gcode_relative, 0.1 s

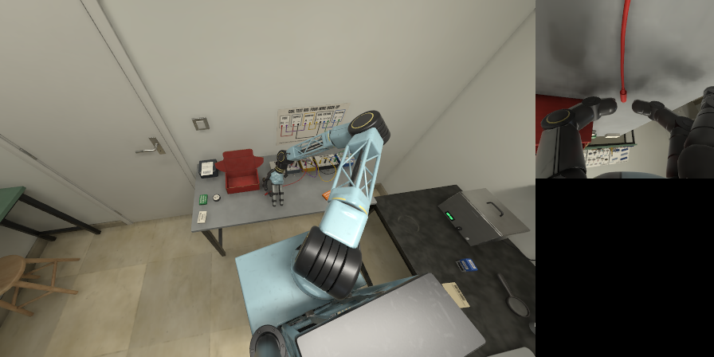R 604 -30 24, -18 49 -85, -98 -18 11, 22, tips 0 -24 158, 30 124 157, 0 21 160, -30 124 157. Camera 10 178 1026, 56 -20 -80, -34 -94 0

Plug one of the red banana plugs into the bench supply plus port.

G91 G1 X-0.4 Y0.1 Z-2.1 A0.0 B0.0 C0.0 S22.5
